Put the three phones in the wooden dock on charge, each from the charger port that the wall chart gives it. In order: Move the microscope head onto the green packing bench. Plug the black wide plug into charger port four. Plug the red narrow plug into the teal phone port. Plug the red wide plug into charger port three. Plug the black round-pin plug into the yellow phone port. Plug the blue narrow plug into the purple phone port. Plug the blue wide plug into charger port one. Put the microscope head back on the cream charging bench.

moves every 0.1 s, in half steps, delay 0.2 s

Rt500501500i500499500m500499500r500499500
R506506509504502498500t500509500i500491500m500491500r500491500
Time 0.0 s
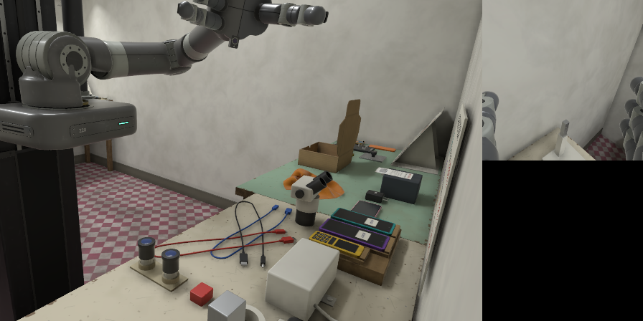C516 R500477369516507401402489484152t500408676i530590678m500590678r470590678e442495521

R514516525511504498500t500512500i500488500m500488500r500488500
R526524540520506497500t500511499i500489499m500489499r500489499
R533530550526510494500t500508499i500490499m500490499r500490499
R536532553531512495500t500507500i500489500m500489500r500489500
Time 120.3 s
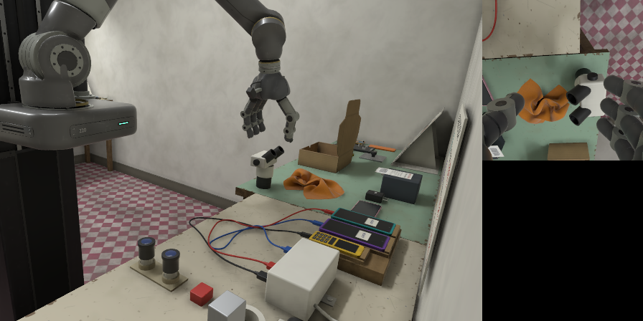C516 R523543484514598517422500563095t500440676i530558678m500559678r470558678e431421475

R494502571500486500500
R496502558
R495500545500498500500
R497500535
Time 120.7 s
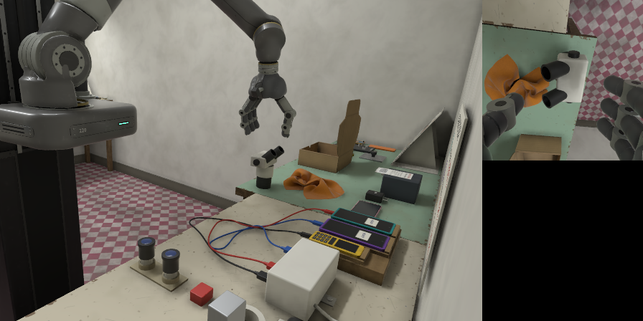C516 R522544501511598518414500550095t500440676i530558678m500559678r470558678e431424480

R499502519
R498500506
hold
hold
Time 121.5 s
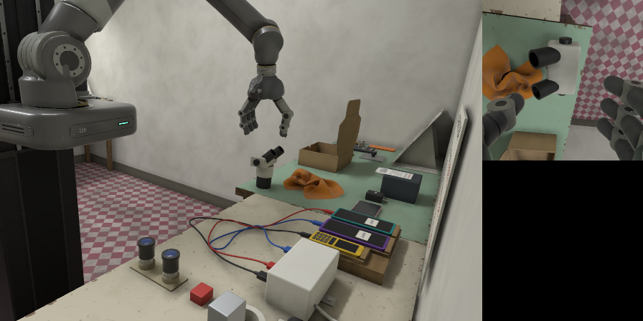C516 R521546507510598518413500550094t500441676i530557678m500558678r470557678e431426484

R502566497t500507500i500495500m500496500r500495500
R498562499t500497500i500500499m500499500r500499500
R494552501i500500499
R493542503i500501500r500501500
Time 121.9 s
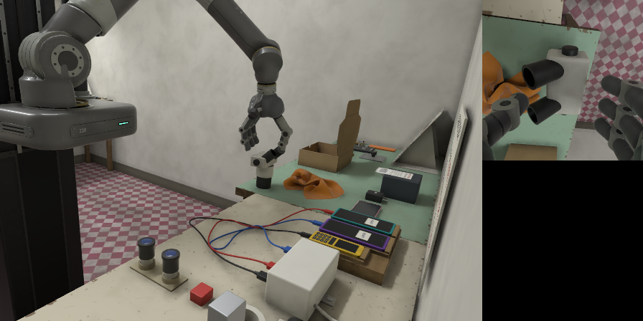C516 R522560506510598519413499550085t500446676i530554678m500555678r470554678e437431486

R495532504
R497522500
R498510499
hold
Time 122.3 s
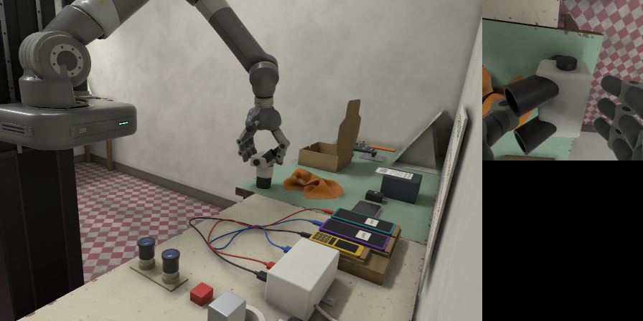C516 R521569507510598519413500550087t500444676i530554678m500554678r470554678e441435488

hold
R499500502
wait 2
Rt500504500i500495500m500495500r500495500
hold
Rt500505500i500495500m500495500
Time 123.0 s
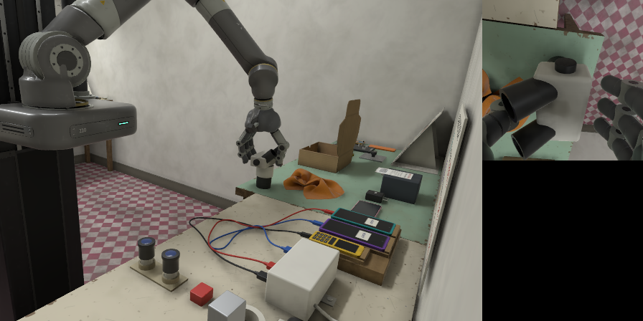C516 R521570507511598519413500550087t500444676i530554678m500554678r470554678e441436489

Rt500504500i500495500m500495500r500495500
Rt500505500i500495500m500495500r500495500
Rt500505500i500495500m500495500r500495500
Rt500505500i500495500m500495500r500495500
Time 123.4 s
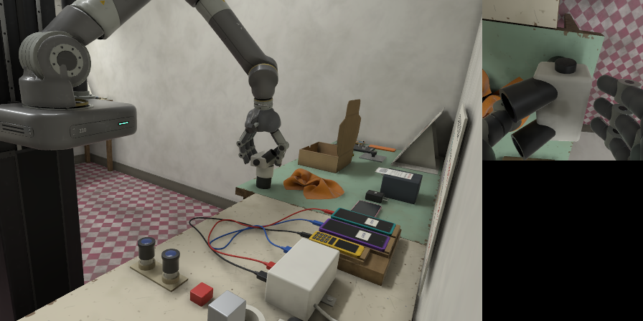C516 R521570507511598519413500550078t500448676i530549678m500549678r470549678e441436489

Rt500500499i500495500m500495500r500495500
Rt500499500i500495500m500495500r500495500
Ri500495500m500495500r500495500
Rt500499500i500495500m500495500r500495500
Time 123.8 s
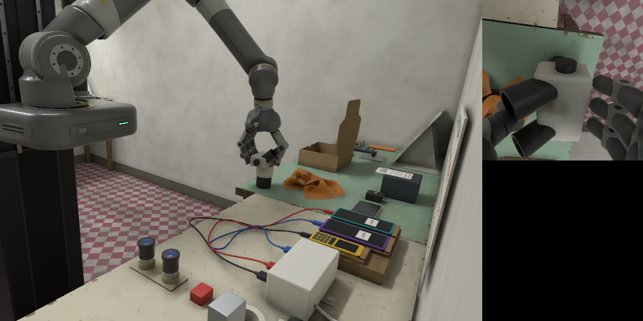C516 R521570507511598519413500550068t500452676i530543678m500543678r470543678e441436489

Ri500495500m500495500r500494500
Ri500495500m500495500r500494500
Ri500495500m500495500r500494500
Ri500495500m500494500r500499500
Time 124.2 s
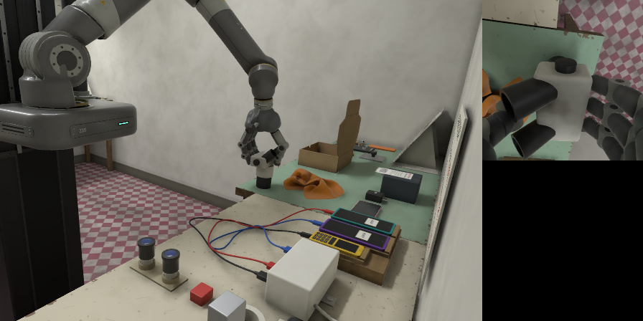C516 R521570507510598519413500550064t500451676i530537678m500538678r470537678e441436489

Ri500500499m500499500
Rt500510499i500495499m500495499r500494499
Rt500521496i500490497m500490497r500489497
Rt500529494i500485497m500485496r500484496
Ri500487497
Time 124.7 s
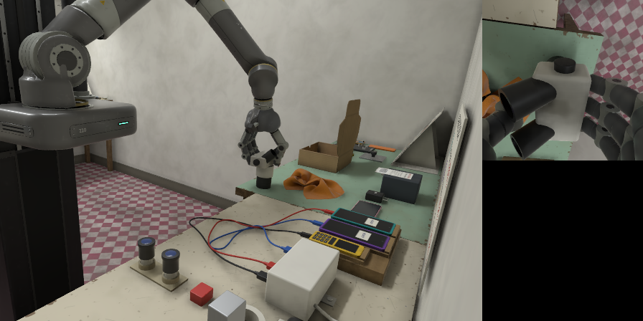C516 R521570507510598519413500550059t500451676i530535678m500534679r470534679e441436489

Rt500526494i500483496m500484496r500484496
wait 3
R501480498
R501458496
R504432491
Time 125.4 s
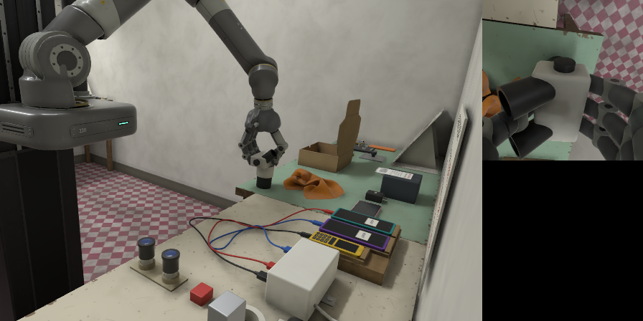C516 R521570507510598519413500550050t500458675i530532678m500531678r470530678e441436489

R507416476
R519428449498500499500
R532454424
R536478411
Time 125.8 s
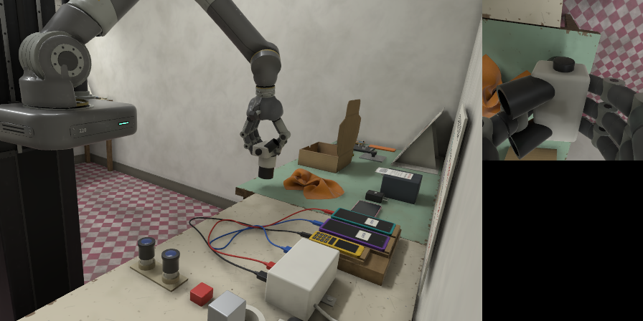C516 R522558504510598519413500550050t500457675i530532678m500531678r470530678e437430485

R539488407
R536494408500500497500
R536496408
R534496407
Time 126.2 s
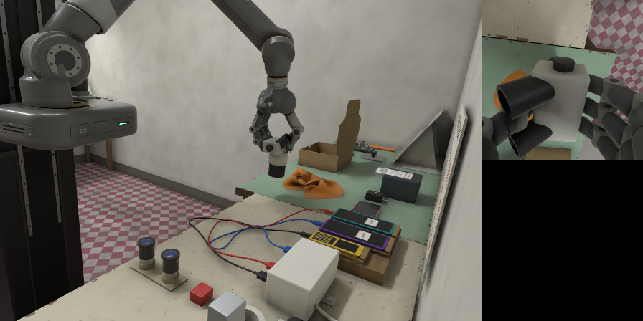C516 R529553486510598518413500550050t500457675i530532678m500531678r470529678e441428478

R534494407498500496500
R536494408
R535496409
R532498417
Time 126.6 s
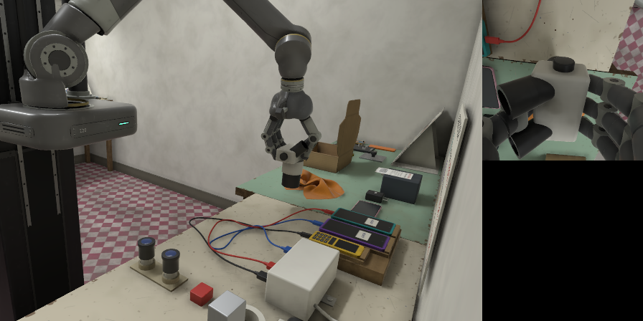C516 R537553465512598518413501549050t500457675i530532678m500531678r470529678e448430470

R528502426
R523502440
R519504449
R514502463
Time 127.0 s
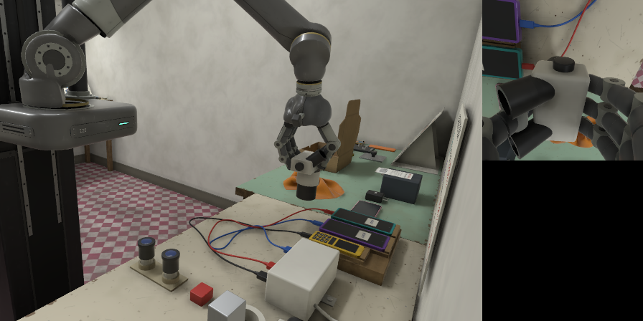C516 R544554446512598518413502549050t500457675i530531678m500531678r470529678e456434462

R508502474
R504498488
hold
hold
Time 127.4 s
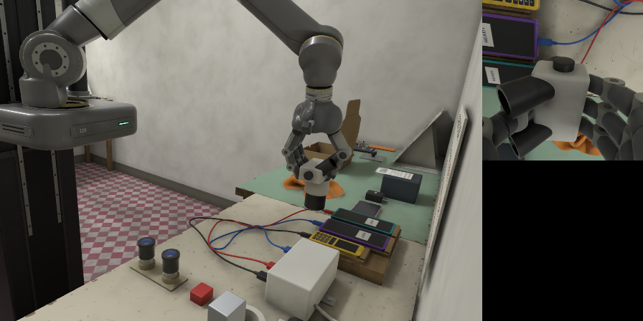C516 R548556438512598518413502549050t500457675i530531678m500530678r470529678e461437458

hold
hold
hold
R496508502
R493526503
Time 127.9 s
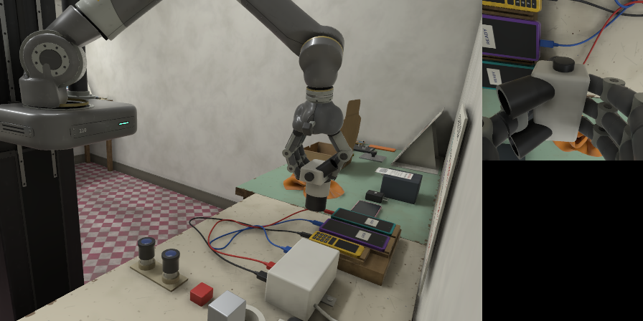C516 R548556437512598518413502550050t500457675i530531678m500530678r470529678e461438458

R494540501
R497542500
R498534499
R498524499
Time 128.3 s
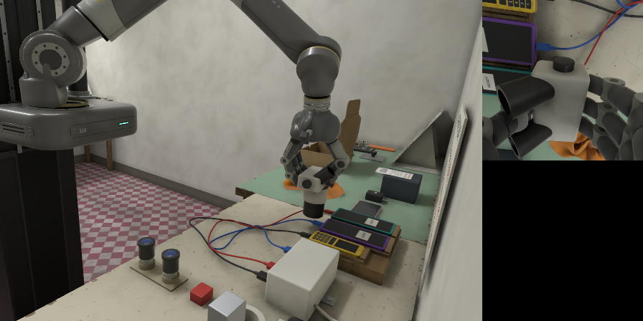C516 R547562438512598518413502549050t500457675i530531678m500530678r470529678e463440458

R498512499
R498506499
hold
hold
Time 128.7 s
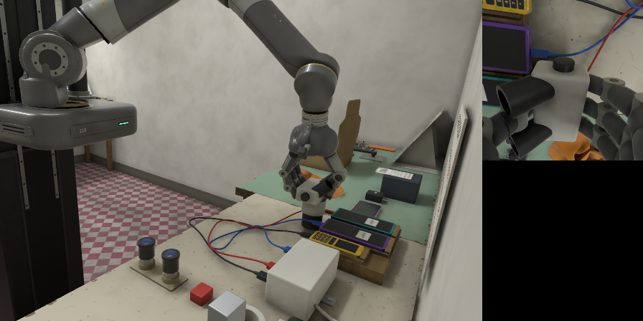C516 R547570438512598518413502549050t500457675i530531678m500530678r470529678e466443458

R498498499
R498500499
R498502499
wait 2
R500506500t500514497i500492498m500493498r500493498
R501502498t500501500i500499500m500499500r500499500
R502502497t500499500i500501500m500502500r500502500
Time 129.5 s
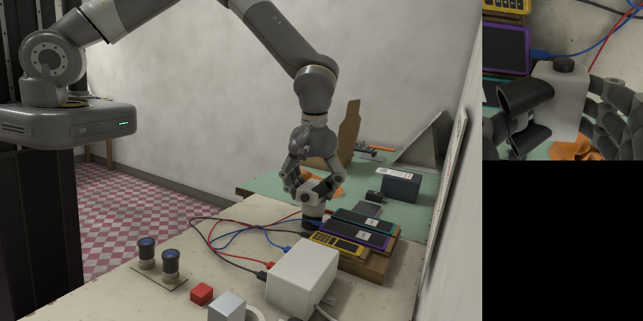C516 R547570438513598518413502550050t500457675i530531678m500530678r470529678e466444458

R504502498t500498500i500503500m500503500r500503500
R504502498t500497500i500504500m500504500r500504500
R505500496t500492500i500512500m500512500r500512500
Rt500482500i500521500m500522500r500522500
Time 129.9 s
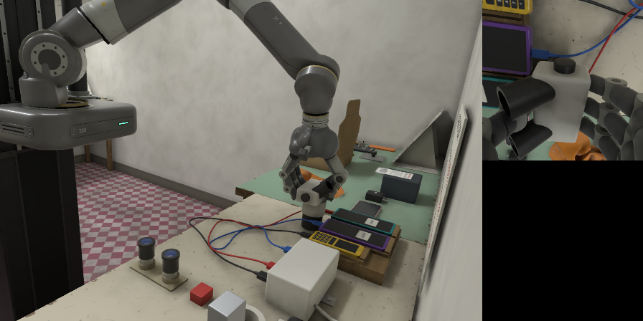C516 R547570437512598517413502549055t500455675i530535678m500534678r470532678e466444458

R501500498t500475500i500528500m500528500r500529500
R503500500i500522500m500523500r500524500
R504496498t500490500m500513500
R501484498t500499500i500504500
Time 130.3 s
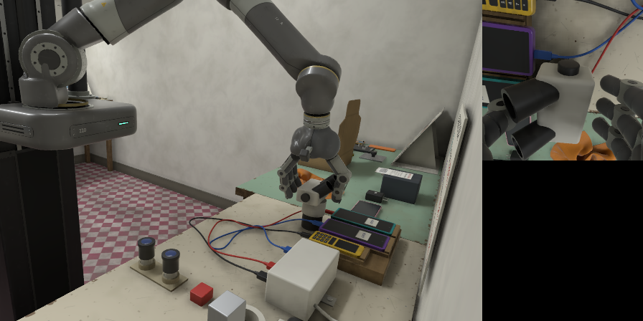C516 R548570437513598517413503550097t500437676i530558679m500557679r470557679e467444458

R500468500r500501500
R502448501
R501434498
R500420497
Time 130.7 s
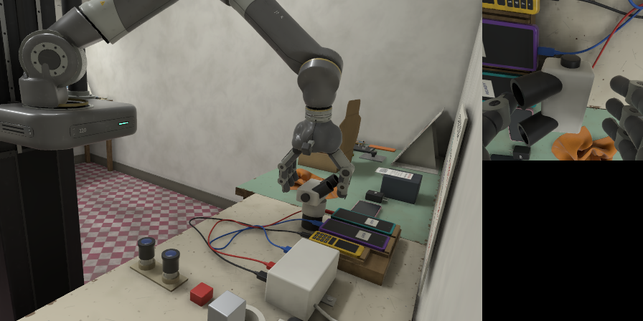C516 R549565437513598517413503550110t500432676i530566678m500566679r470565678e465443458

R498410499
R489408502
R472412505
R450426509
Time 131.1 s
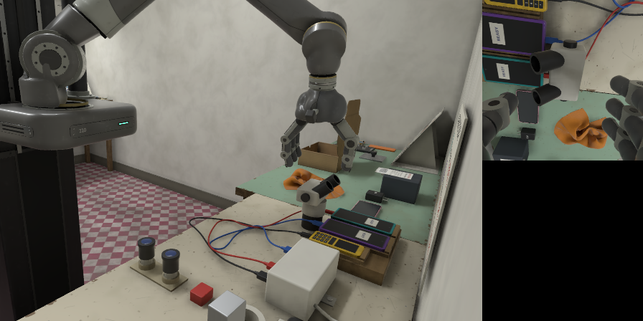C516 R548547436513598517413503550110t500432676i530566678m500566679r470565678e459435458

R434440510
R430452512
R430462512
R439470511
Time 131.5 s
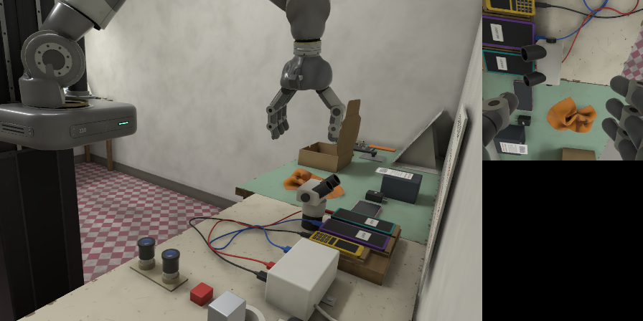C516 R537531438514598517413503550110t500432676i530566678m500566679r470565678e445424458

R449474510
R458478507
R469484505
R483492503
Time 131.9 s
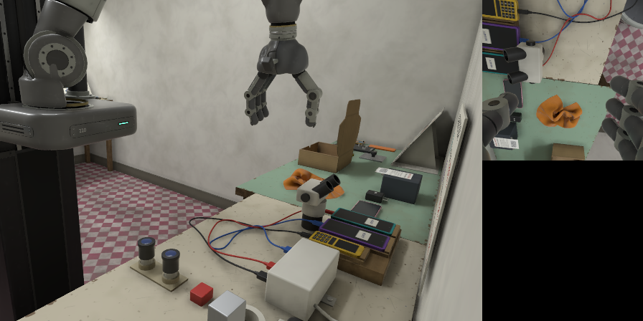C516 R524524441514598517413503550110t500432676i530566678m500566679r470565678e430415456

hold
hold
hold
hold
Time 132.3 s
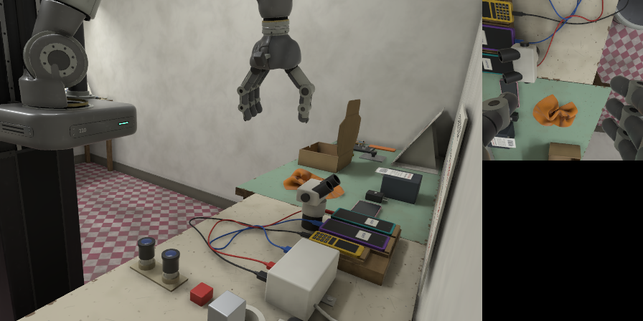C516 R521523442513598517413503550110t500432676i530566678m500566679r470565678e426413454

hold
hold
hold
hold
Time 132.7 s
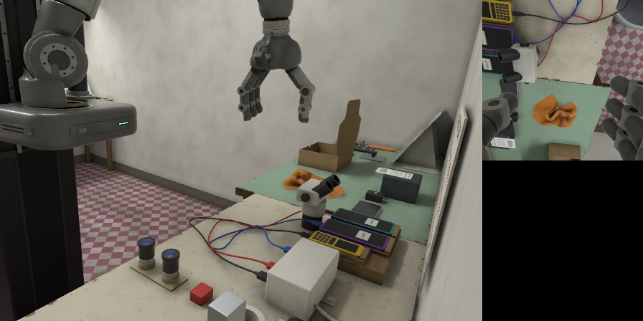C516 R521523442513598517413503550110t500432676i530566678m500566679r470565678e426413454

hold
hold
hold
hold
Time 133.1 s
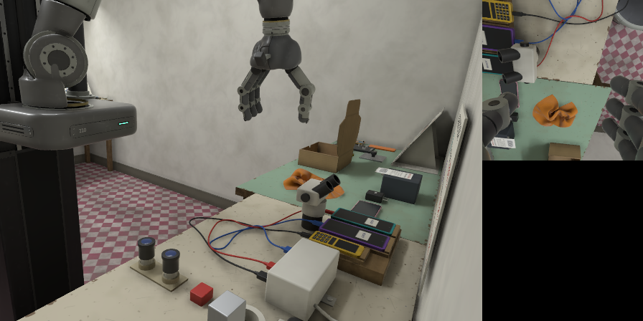C516 R521523442513598517413503550110t500432676i530566678m500566679r470565678e426413454

done
